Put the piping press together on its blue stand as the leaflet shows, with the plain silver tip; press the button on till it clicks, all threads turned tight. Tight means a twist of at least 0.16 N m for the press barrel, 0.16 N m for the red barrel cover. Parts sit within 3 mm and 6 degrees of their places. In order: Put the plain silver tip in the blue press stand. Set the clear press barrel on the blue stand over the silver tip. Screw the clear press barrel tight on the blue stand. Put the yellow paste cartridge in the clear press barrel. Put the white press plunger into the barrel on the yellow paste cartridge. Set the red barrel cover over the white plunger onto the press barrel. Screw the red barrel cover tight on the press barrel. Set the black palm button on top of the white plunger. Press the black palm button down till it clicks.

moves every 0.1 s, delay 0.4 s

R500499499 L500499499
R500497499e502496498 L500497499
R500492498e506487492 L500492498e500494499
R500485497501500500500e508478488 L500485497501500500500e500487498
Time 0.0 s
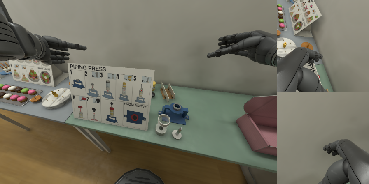C544 R568533334438541567567484572096t515488623i521606624m504606625r487607622l472604602e620582258 L436535340545543578589477461096t515512623i521394624m504394625r487393622l472396602e383501238 E506536

R500478497e507470485 L499479497e500480498
R500474497e505467486 L499474497e501474497
R500470498e504463488 L499470498e502471497
R499470499e503464490 L500470499e503471497
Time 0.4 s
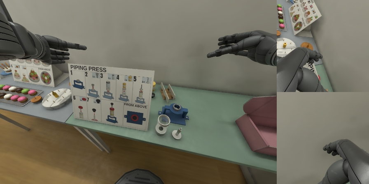C544 R568533335438541567567484572096t515488623i521606624m504606625r487607622l472604602e621580257 L436535341545542578589477461096t515512623i521394624m504394625r487393622l472396602e383502238 E506536

R500473500e502468492 L500473500e503472498
R500475500e501472492 L500475500e503473498
R500477500e500473493 L500477500e502474499
R500477500e500474492 L500478500e502474500
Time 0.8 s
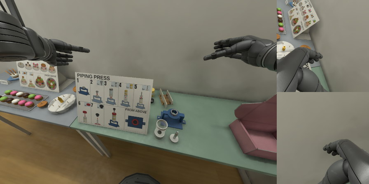C541 R568533340438541567567484572096t515488623i521606624m504606625r487607622l472604602e624577259 L436535346545542579589477461096t515512623i521394624m504394625r487393622l472396602e384502243 E506536

R500477500e500473492 L500477500e502473500
R500477500e500473493 L500476500e502473500
R500476500e500472494 L500475501e502473499
R500476501e500472495 L500475501e502474499
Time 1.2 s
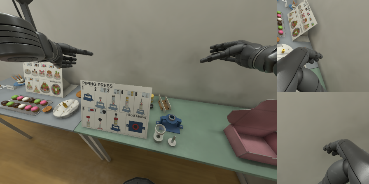C539 R569534345438541567567484572096t515488623i521606624m504606625r487607622l472604602e624577261 L437536351545542578589477461096t515512623i521394624m504394625r487393622l472396602e386502247 E506536

R500477501e500473496 L500477501e502475500
R500477501e500474496 L500478500e501475500
R500477500e500473496 L500477500e501475500
R500478500e501474495 L500478500e501475500
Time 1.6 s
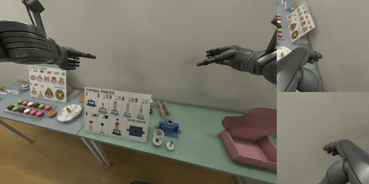C537 R570535349438541567567484572096t515488623i521606624m504606625r487607622l472604602e625577262 L437537355546542578589477460096t515512623i521394624m504394625r487393622l472396602e387502251 E506536

R500478500e501474496 L500477501e501476500
R500479500e501475497 L500479501e501477501
R500478501499500500500e501475498 L500479500499500500500e500478501
R500480501e501476496 L500481500e500478501
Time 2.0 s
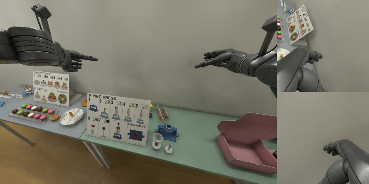C536 R570536352438541567567484572096t515488623i521606624m504606625r487607622l472604602e625576263 L438538358546542578589477460096t515512623i521394624m504394625r487393622l472396602e388502254 E506536

R500485500e502479495 L499485500e499480502
R500492499e502488495 L499492500
R500497499e501495497
Re500499500
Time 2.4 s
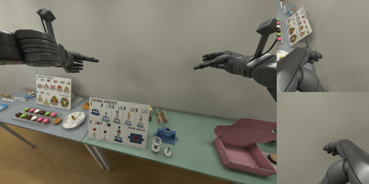C536 R570537353438541567567484572096t515488623i521606624m504606625r487607622l472604602e626575263 L438539360546543578589477461096t515512623i521394624m504394625r487393622l472396602e388503255 E506536

hold
hold
L500498499
B500500501
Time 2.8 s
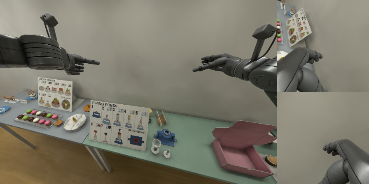C535 R570540354438541567567484572096t515488623i521606624m504606625r487607622l472604602e626576262 L438542360546543578589477461096t515512623i521394624m504394625r487393622l472396602e388503256 E506536

B500499509
B500498524
B500496541
B499495555
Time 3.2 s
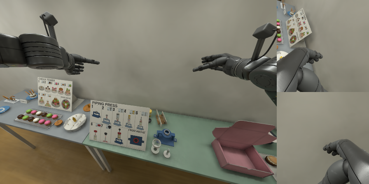C535 R570539354438541567567484572096t515488623i521606624m504606625r487607622l472604602e626576262 L438541360546543578589477461096t515512623i521394624m504394625r487393622l472396602e388503256 E506536

B499494564
B499494571
B500494575
B500494574
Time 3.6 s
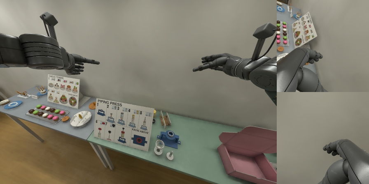C535 R570539354438541567567484572096t515488623i521606624m504606625r487607622l472604602e626576262 L438541360546543578589477461096t515512623i521394624m504394625r487393622l472396602e388503256 E506536

R499499500 B500494567
B499495559
B499496547
B500497531
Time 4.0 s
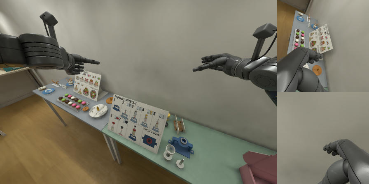C535 R570539354438541567567484572096t515488623i521606624m504606625r487607622l472604602e626576263 L438541360546543578589477461096t515512623i521394624m504394625r487393622l472396602e388503256 E506536

B500498514
hold
hold
hold
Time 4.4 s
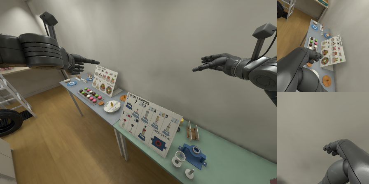C535 R570539354438541567567484572096t515488623i521606624m504606625r487607622l472604602e626576263 L438541360546543578589477461096t515512623i521394624m504394625r487393622l472396602e388503256 E506536

hold
hold
Ri499500500m500496500
Ri497500500m500476497r500484501l500495502
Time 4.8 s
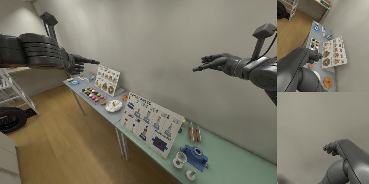C535 R570539354438541567567484572096t515488623i521606624m504606625r487607622l472604602e626576262 L438541360546543578589477461096t515512623i521394624m504394625r487393622l472396602e388503256 E506536

Ri496500500m501450480r500456492l502471507
Ri495500500m502446456r502438465l506442491
Rm502466457r503453448l507442463
Rm501488474r502479458l505468455
Rr501497481l501493468
Rm500499495l500500490
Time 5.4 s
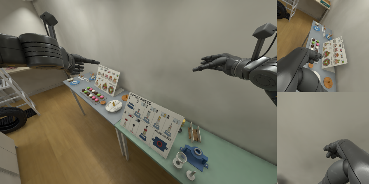C535 R570539354438541567567484572083t515488623i518605624m505566614r487573619l473585608e626576262 L438541360546543578589477461096t515512623i521394624m504394625r487393622l472396602e388503256 E506536

Rr500500498l501500498
Rr500500498l501500498
Rr500500498
R498499499t500504501i500491502r500501497l500501498
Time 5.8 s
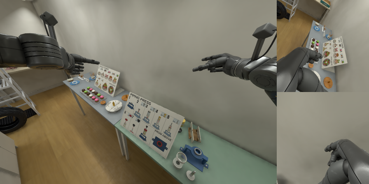C535 R570539354438541567567484572072t515488623i515605624m506544578r490539570l479538563e626576262 L438541360546543578589477461096t515512623i521394624m504394625r487393622l472396602e388503256 E506536

R494499497499498502500t500509502i500485502r500501498
R488498495498495505500t500511501i500484497
R478497491497492510500t500512500i500488492
R470497488496489513500t500510496i500490485
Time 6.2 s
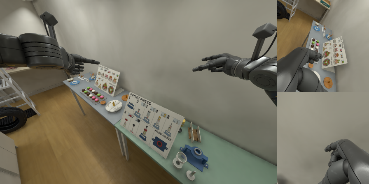C535 R570539354438541567567484572070t515489623i515603624m506544574r490540567l479539561e626576262 L438541360546543578589477461096t515512623i521394624m504394625r487393622l472396602e388503256 E506536

R464497486494487516500t500510490i501491486
R463497485494486516500t500512483i500497492
R462497485494486517500t500508487i500498496
R462497485494486516500t500504500i501496498m500500499r500500499l500500499
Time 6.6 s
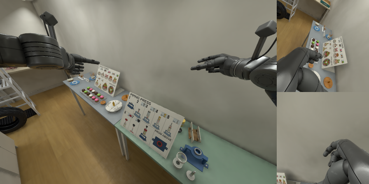C535 R562538351428536559562494579044t515504624i515583617m506544574r490540566l479539560e625577264 L438541360546543578589477461096t515512623i521394624m504394625r487393622l472396602e388503256 E506536

R463496485494486516500t499497503i500500499m501500500r500500499
R464495484494486516500t500502498i500498499m501500500
R467495483494485516500t501511493i501492498m500500498r500500498l500500498
R470493481493485516500t501518493i502486496m500500497r500500497l500500497
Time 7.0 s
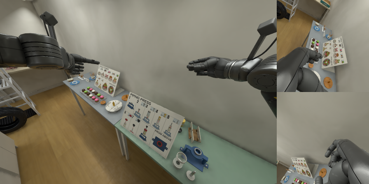C535 R548537344412523542546513588030t516515610i516577607m506544574r490540566l479539560e622580268 L438541360546543578589477461096t515512623i521394624m504394625r487393622l472396602e388503256 E506536

R474491479493486516500t500498498i499503501m499500501r500500501l500500501
R475490477492486516500t500492500l500500502
R477490477492486515500m500500502
R478489476492485515500
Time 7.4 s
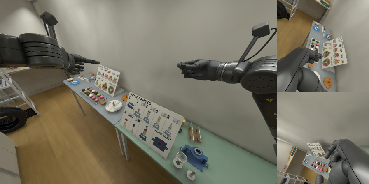C535 R534534337403506523524528593017t516524607i517569605m507544572r490540564l479539558e618584272 L438541360546543578589477461096t515512623i521394624m504394625r487393622l472396602e388503256 E506536

R479489476492486515500t500499500i500501500
R480488476491486515500
R482487476491486514500
R485487476491485514500
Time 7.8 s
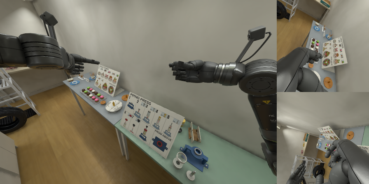C535 R525530328401487505500540592029t516516607i516577607m506544574r490540566l478539559e614588275 L438541360546543578589477461096t515512623i521394624m504394625r487393622l472396602e388503256 E506536

R488486476491485514500
R491485476491486514500
R493485476490486514500
R494485476490485514500
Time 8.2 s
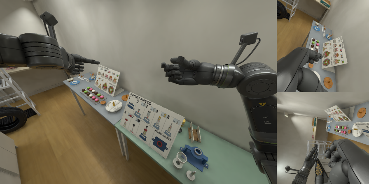C535 R518525319406468490475548584029t516516607i516577607m506544574r490540566l478539559e609592278 L438541360546543578589477461096t515512623i521394624m504394625r487393622l472396602e388503256 E506536

R496485477490485514500
R497485478490485514500e481515506
R499485479489486514500e481515505
R501484479489486513500
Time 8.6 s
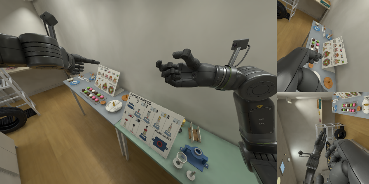C535 R515519309417449478451552570029t516516607i516577607m506544574r490540566l478539559e604597280 L438541360546543578589477461096t515512623i521394624m504394625r487393622l472396602e388503256 E506536

R503484481489486513500
R505484482489485513500
R507484484489485513500
R508485485489486512500
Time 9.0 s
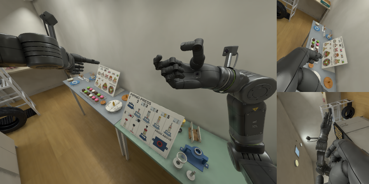C535 R515512301432432473430549551029t516516607i516577607m506544574r490540566l478539559e597602282 L438541360546543578589477461096t515512623i521394624m504394625r487393622l472396602e388503256 E506536

R509485487488486512500
R510486489488486512500
R511486491488486513500
R512487493488486512500
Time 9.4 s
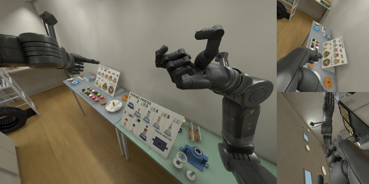C535 R518506295450418472414542529029t516516607i516577607m506544574r490540566l478539559e591606283 L438541360546543578589477461096t515512623i521394624m504394625r487393622l472396602e388503256 E506536

R513487495487486512500
R514487497487487511500
R514488499486487511500
R514489501486487511500
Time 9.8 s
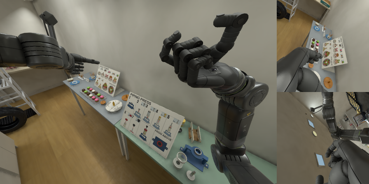C535 R522500292469407479405531506029t516516607i516577607m506544574r490540566l478539559e585609284 L438541360546543578589477461096t515512623i521394624m504394625r487393622l472396602e388503256 E506536

R514491504485487512500
R514491507485488511500
R514493510484488511500
R514494512484489510500
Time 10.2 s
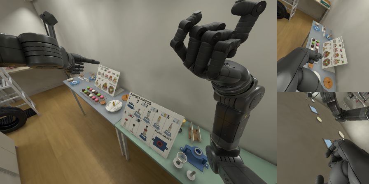C535 R528496292485401493402516485029t516516607i516577607m506544574r490540566l478539559e582611283 L438541360546543578589477461096t515512623i521394624m504394625r487393622l472396602e388503256 E506536

R514495515483489510500
R513496517483490510500
R512498519483490510500
R511500521482491509500
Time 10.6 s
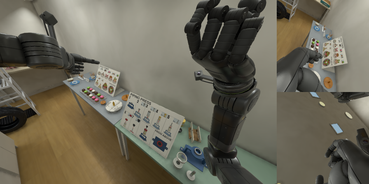C535 R533493297499401513405497468029t516516607i516577607m506544574r490540566l478539559e581613282 L438541360546543578589477461096t515512623i521394624m504394625r487393622l472396602e388503256 E506536

R511502523482491509500
R511503525481492509500
R511505527481492509500
R510507529481493508500
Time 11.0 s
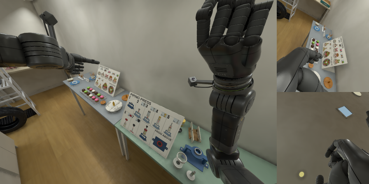C535 R538492305508407535412477459029t516516607i516577607m506544574r490540566l478539559e584613281 L438541360546543578589477461096t515512623i521394624m504394625r487393622l472396602e388503256 E506536

R510510530480494508500
R509511531480495508500
R509513531480496508500
R509515531480496508500
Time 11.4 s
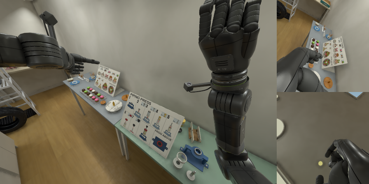C535 R542495316513420558420457458029t516516607i516577607m506544574r490540566l478539559e592610279 L438541360546543578589477461096t515512623i521394624m504394625r487393622l472396602e388503256 E506536

R509517531479496508500
R509518531479497508500
R510520531479498508500
R510522530479498508500
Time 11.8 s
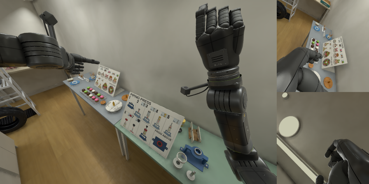C535 R545501329516439578428439467029t516516607i516577607m506544574r490540566l478539559e599606278 L438541360546543578589477461096t515512623i521394624m504394625r487393622l472396602e388503256 E506536

R511522528479499508500
R512523528479499508500e513486498
R513524526479500508500
R513525525480500509500
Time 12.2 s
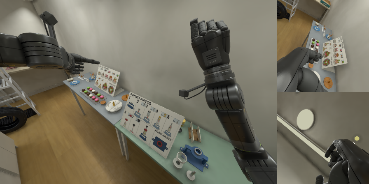C535 R549509342518465592436424484029t516516607i516577607m506544574r490540566l478539559e603602277 L438541360546543578589477461096t515512623i521394624m504394625r487393622l472396602e388503256 E506536

R513525523480501509500
R513526522480501509500
R514525519480501509500
R514526518480501510500
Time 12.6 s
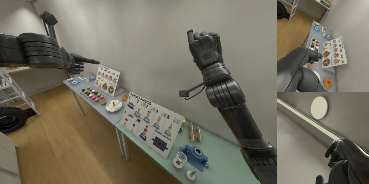C535 R553520353520493598445416505029t516516607i516577607m506544574r490540566l478539559e607597276 L438541360546543578589477461096t515512623i521394624m504394625r487393622l472396602e388503256 E506536

R514524516480502511500
R514524514480502511500
R513522512481502511500
R512520509483502510500
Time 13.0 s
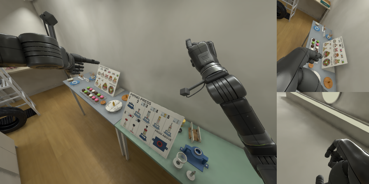C535 R558531361520521596456415528029t516516607i516577607m506544574r490540566l478539559e609595277 L438541360546543578589477461096t515512623i521394624m504394625r487393622l472396602e388503256 E506536

R507511505
R503503501496501503500
hold
R500499498500500500500
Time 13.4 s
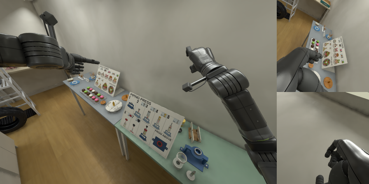C535 R563542366517547586469419550029t516516607i516577607m506544574r490540566l478539559e608593278 L438541360546543578589477461096t515512623i521394624m504394625r487393622l472396602e388503256 E506536

hold
R503505501495500503500
R508512504489501508500
R510516505484502512500
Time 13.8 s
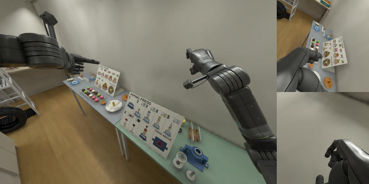C535 R564543366517551584472420554029t516516607i516577607m506544574r490540566l478539559e608592279 L438541360546543578589477461096t515512623i521394624m504394625r487393622l472396602e388503256 E506536

R510517504482502513500
R508514502482502514500e499491506
R506513500483502514500
R504511499483501515500
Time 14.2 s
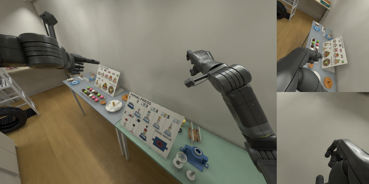C535 R566547367513562578479425563029t516516607i516577607m506544574r490540566l478539559e608591279 L438541360546543578589477461096t515512623i521394624m504394625r487393622l472396602e388503256 E506536

R502509497483501515500
R501506496484500515500
R499504495484500515500
R497502494484499516500
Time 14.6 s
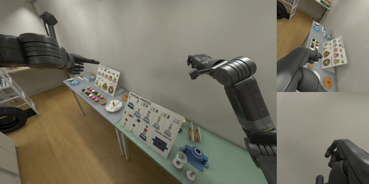C535 R568554367501579561493439579029t516516607i516577607m506544574r490540566l478539559e607589282 L438541360546543578589477461096t515512623i521394624m504394625r487393622l472396602e388503256 E506536

R495500492485499516500
R493497491485499516500
R492494490485498516500
R491491489485497516500
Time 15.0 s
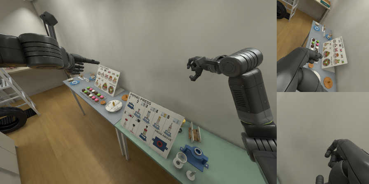C535 R567556365484589543503457590029t516516607i516577607m506544574r490540566l478539559e605586285 L438541360546543578589477461096t515512623i521394624m504394625r487393622l472396602e388503256 E506536

R489490488486496517500
R488489488486496516500
R488488488487496515500e495489507
R490489489489496512500e500489503
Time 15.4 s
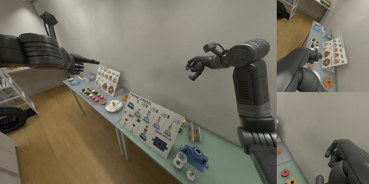C535 R563555361463590524508477597029t516516607i516577607m506544574r490540566l478539559e602583289 L438541360546543578589477461096t515512623i521394624m504394625r487393622l472396602e388503256 E506536

R493492492492498509500e504493499
R497496495495499505500e503495499
R499498497
R500498498500499501500
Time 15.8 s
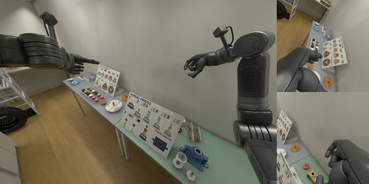C535 R558551356445583507506496600029t516516607i516577607m506544574r490540566l478539559e600579291 L438541360546543578589477461096t515512623i521394624m504394625r487393622l472396602e388503256 E506536

hold
hold
hold
hold
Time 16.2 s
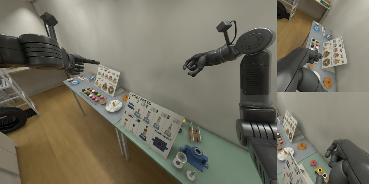C535 R556550355441581503505500600029t516516607i516577607m506544574r490540566l478539559e600578291 L438541360546543578589477461096t515512623i521394624m504394625r487393622l472396602e388503256 E506536

R500499498
hold
R500498498
R501498498
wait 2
R500506501
R500514503
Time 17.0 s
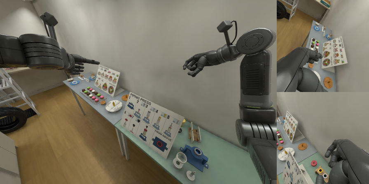C535 R556550355441581503504500600029t516516607i516577607m506544574r490540566l478539559e600578291 L438541360546543578589477461096t515512623i521394624m504394625r487393622l472396602e388503256 E506536

R499529508
R499541512
R498552515
R499556516500501500500
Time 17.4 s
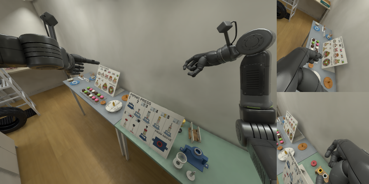C535 R557552356441581502504500600029t516516607i516577607m506544574r490540566l478539559e600580291 L438541360546543578589477461096t515512623i521394624m504394625r487393622l472396602e388503256 E506536

R499557516
R499556516
R498556516
R498557517
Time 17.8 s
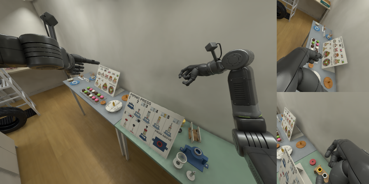C535 R556571361441581502504500600029t516516607i516577607m506544574r490540566l478539559e600591286 L438541360546543578589477461096t515512623i521394624m504394625r487393622l472396602e388503256 E506536

R499557517
R499557517
R498557517
R499556516
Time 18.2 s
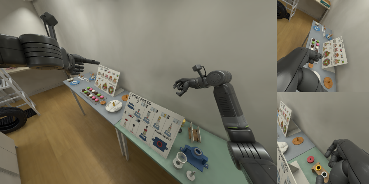C535 R555592368441581503505500600029t516516607i516577607m506544574r490540566l478539559e597602282 L438541360546543578589477461096t515512623i521394624m504394625r487393622l472396602e388503256 E506536

R499555516
R499556516
R498556517
R499556517
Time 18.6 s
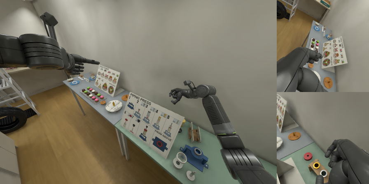C535 R555614375441581502505500600029t516516607i516577607m506544574r490540566l478539559e593609279 L438541360546543578589477461096t515512623i521394624m504394625r487393622l472396602e388503256 E506536

R499554516
R499549515
R499537511
R500524507
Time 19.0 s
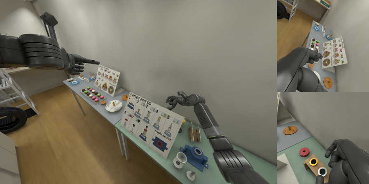C535 R554637382441581502505500600029t516516607i516577607m506544574r490540566l478539559e587612279 L438541360546543578589477461096t515512623i521394624m504394625r487393622l472396602e388503256 E506536

R500511503
hold
R500499499
hold
